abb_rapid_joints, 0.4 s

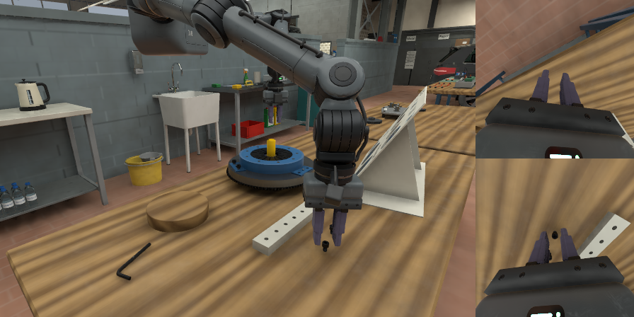R joints 74 38 -125 28 -53 31 -3, 540 -574 898, 0 1 -100, -99 -11 0, 25. L joints 89 28 -116 115 -66 -12 107, 366 123 977, 0 0 -100, 92 38 0, 25. Torso joints 558. Base. Camera 484 -1049 1218, -22 92 -33, 97 23 -2
T_ROB_R: MoveAbsJ [73.6,38.4,-125.0,27.5,-53.1,31.2,-2.7], vmax, fine, tool0;
T_ROB_R: g_MoveTo 25.4;
T_ROB_L: MoveAbsJ [88.9,28.1,-115.9,115.1,-66.2,-11.5,107.1], vmax, fine, tool0;
T_ROB_L: g_MoveTo 24.8;
Set_torso [558.0];
Set_base [0.0,0.0,0.0];

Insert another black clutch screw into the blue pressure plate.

T_ROB_R: MoveAbsJ [71.5,36.2,-127.2,24.0,-50.6,33.8,-0.9], vmax, fine, tool0;
T_ROB_L: MoveAbsJ [88.9,28.1,-115.9,115.1,-66.1,-11.5,107.1], vmax, fine, tool0;
